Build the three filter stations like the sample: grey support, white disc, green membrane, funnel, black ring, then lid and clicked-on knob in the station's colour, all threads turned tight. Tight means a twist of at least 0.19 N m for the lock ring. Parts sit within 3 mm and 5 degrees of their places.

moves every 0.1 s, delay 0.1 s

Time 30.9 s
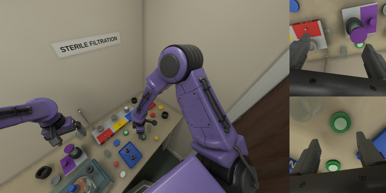C544 R494663325499600500509500400065e522530309 L412620298500600500410500457094e411519228

R509516494
hold
hold
hold
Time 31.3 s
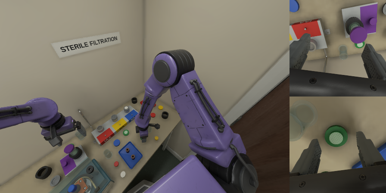C544 R497669323499600500514500401065e519533310 L412620298500600500410500457094e411519228

hold
R500508502
R500515503
R500518503
R499516503
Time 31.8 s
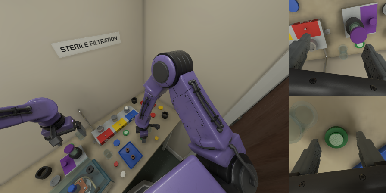C544 R497670323500600500514500401065e518535311 L412620298500600500410500457094e411519228

R499510501
hold
R500502500500500500500
R500500500500500500475
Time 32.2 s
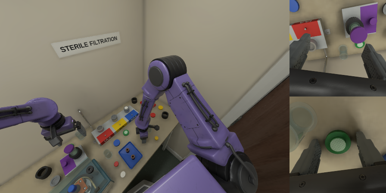C544 R497674324500600500514500401065e516538312 L412620298500600500410500457094e411518228

hold
hold
R500500500
hold
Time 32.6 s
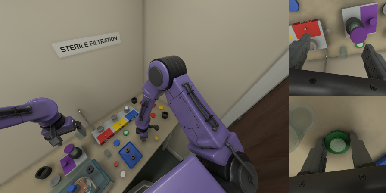C544 R497675324500600500514500401044e516538312 L412620298500600500410500457094e411519228

hold
R497485505500502500500
R492469512500504500500
R485451523500508500500
R479444531500511500500
R472447542500515500500
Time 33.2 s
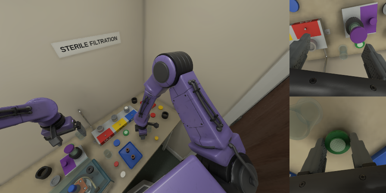C544 R496670326500600500512500401044e520534311 L412620298500600500410500457094e411519228

R466457550499518500500
R461469558499520500500
R458478562499522500500
R457483565500523500500
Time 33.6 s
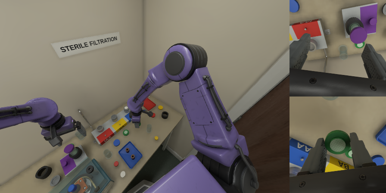C544 R487654339500600500496500400044e526531312 L412620298500600500410500457094e411519229

R456484565501523500500
R456485565501523500500
R457485564501522501500
R463488555501519501500
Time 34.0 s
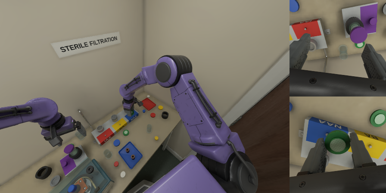C544 R473648361500600499469500405044e520540316 L412620298500600500410500457094e411518228

R471491543501515501500
R482495527
R491497513501505500500
hold
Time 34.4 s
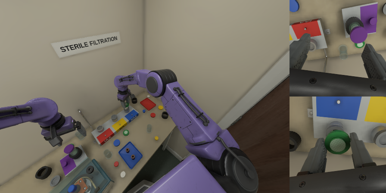C544 R463644375500600499453499412044e514553319 L412620298500600500410500457094e411518228

hold
R500500500
hold
hold
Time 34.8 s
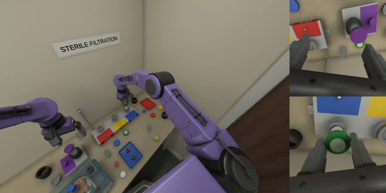C544 R462644377500600500451500413044e513555320 L412620298500600500410500457094e411519228

R500511501
R500522502
R500530502
R500531502
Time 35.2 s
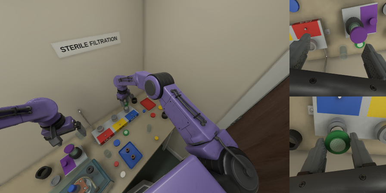C544 R462647377500600500451500413044e513557320 L412620298500600500410500457094e411519228

R500526500
R500519500
R500512499
R500507499
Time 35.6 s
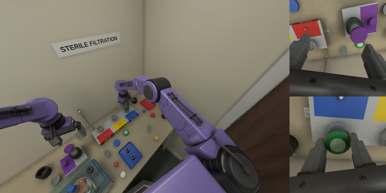C544 R462654377500600500451500413044e512562321 L412620298500600500410500457094e411518228

hold
hold
hold
R500501500500500500513
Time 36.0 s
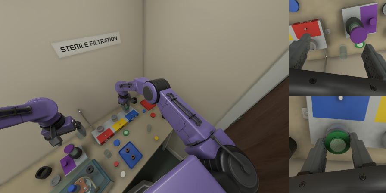C544 R462657377500600500451500413044e511563321 L412620298500600500410500457094e411519228

hold
hold
hold
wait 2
R503489498
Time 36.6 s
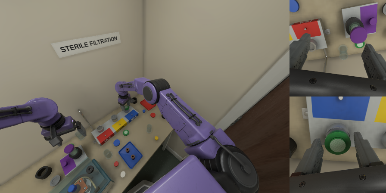C544 R462657377500600500451500413057e511564321 L412620298500600500410500457094e411519228

R508480493500501500500
R521474482500504500500
R535476469500506500500e525440490
R547484458500508500500
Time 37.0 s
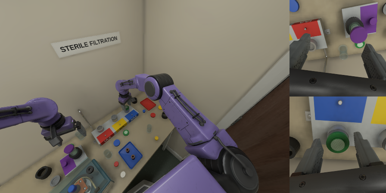C544 R465652375500600500450500414057e513557320 L412620298500600500410500457094e411519228

R554493452499508500500
R557500449499509500500
R557504448499509500500
R557505448499509500500
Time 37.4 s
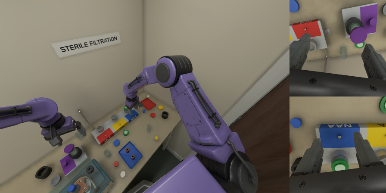C544 R478649363499600501443500418057e521539316 L412620298500600500410500457094e411519228

R557506448499509500500
R558506449499509499500
R555508451499509499500
R545511460500507499500
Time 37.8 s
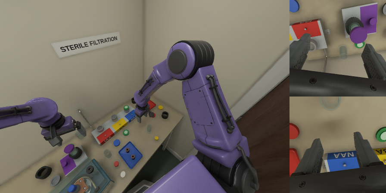C544 R498651345499600501435500424057e528528310 L412620298500600500410500457094e411519228

R532514471500505500500
R518512483500503500500
hold
hold
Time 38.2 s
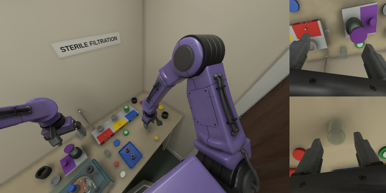C544 R508655336499600501431500428057e531524307 L412620298500600500410500457094e411519228

hold
hold
R501513502
R501526503
R501531503
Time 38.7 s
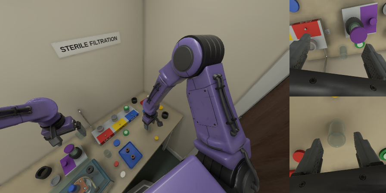C544 R508656336499600501430500428057e531525308 L412620298500600500410500457094e411518228

R500527502
R500517501500500500500
hold
hold
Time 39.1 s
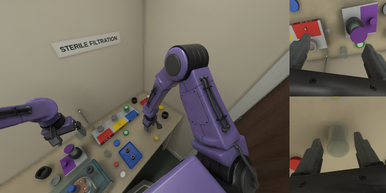C544 R508664336500600500430500428057e527531312 L412620298500600500410500457094e411518228

R500500500500500500474
hold
hold
R500500500
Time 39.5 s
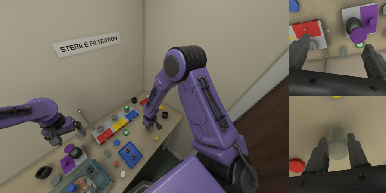C544 R508665337500600500430500428035e527532313 L412620298500600500410500457094e411519228

hold
hold
R496487503
R491473508
R481455516
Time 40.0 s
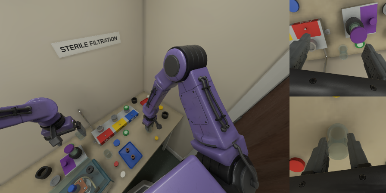C544 R508664337500600500430500428035e527531313 L412620298500600500410500457094e411518228

R473445523
R463446531
R456452538
R449464544
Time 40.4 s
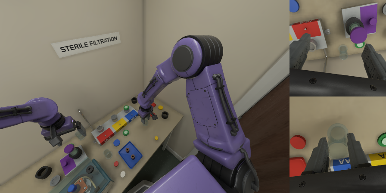C544 R500648344500600500430500428035e530525308 L412620298500600500410500457094e411519228

R444472548
R441479549
R441481550
R440482550
